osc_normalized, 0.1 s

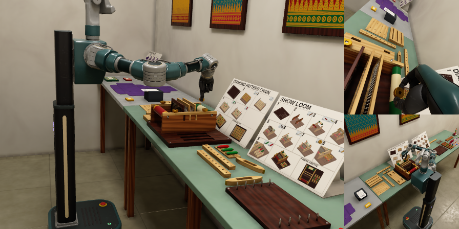R 579 -239 982, 0 0 -100, 38 93 0, 12, tips 15 28 124, 15 64 125, 6 45 63, -10 43 56, -22 41 51. Base. Camera -187 -1879 1348, 34 91 -25, 94 -33 5

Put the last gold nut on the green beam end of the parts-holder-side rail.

[-0.003, 0.089, 0.000, 0.002, 0.007, 0.108, 1.00, 0.000, 0.000, 0.000, 0.000, 0.000, 0.000, 0.000, 0.000, 0.000, 0.000, 0.000, 0.000, 0.000, 0.000, 0.000, 0.000, 0.000, 0.000]
